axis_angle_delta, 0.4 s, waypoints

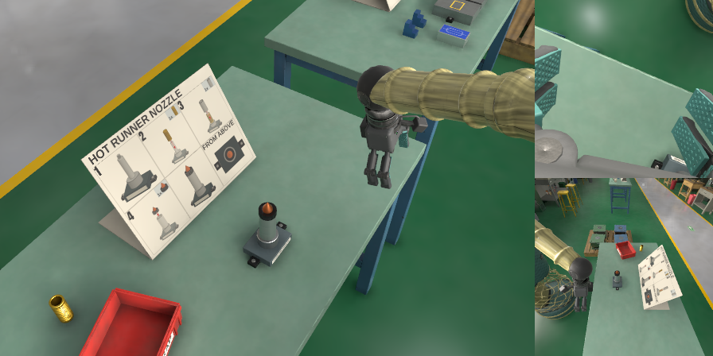R 535 -593 210, -24 -8 -97, 19 97 -13, 112. Camera 591 240 1067, 18 -63 -75, -96 -27 0

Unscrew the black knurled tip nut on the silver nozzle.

position: 14.0 6.7 -1.1; rotation: -0.07 -0.47 0.88 11.1; gripper: 11.2
